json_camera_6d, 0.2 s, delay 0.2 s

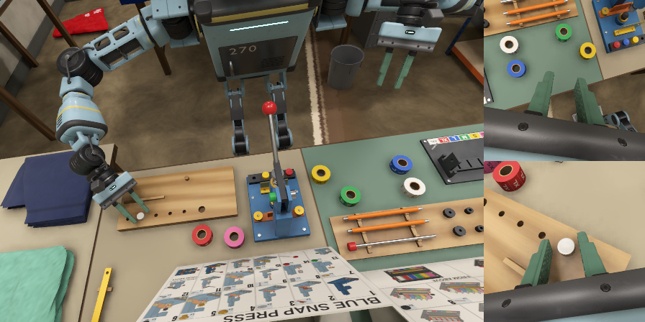R -303 157 759, 60 77 23, -70 64 -33, 34. L 353 -190 616, -11 87 48, -93 -27 27, 28. Base. Camera 734, -9 -53 -84
{"right": {"position": [-0.303, 0.157, 0.759], "rotation": [0.395, -0.037, -0.918, -0.698, 0.638, -0.325], "gripper": 0.034}, "left": {"position": [0.353, -0.190, 0.616], "rotation": [-0.361, 0.409, -0.838, -0.925, -0.267, 0.268], "gripper": 0.028}, "base": [0.000, 0.000, 0.000]}

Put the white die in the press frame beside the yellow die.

{"right": {"position": [-0.303, 0.157, 0.759], "rotation": [0.393, -0.039, -0.918, -0.698, 0.637, -0.326], "gripper": 0.011}, "left": {"position": [0.353, -0.190, 0.616], "rotation": [-0.361, 0.409, -0.838, -0.925, -0.267, 0.268], "gripper": 0.028}, "base": [0.000, 0.000, 0.000]}
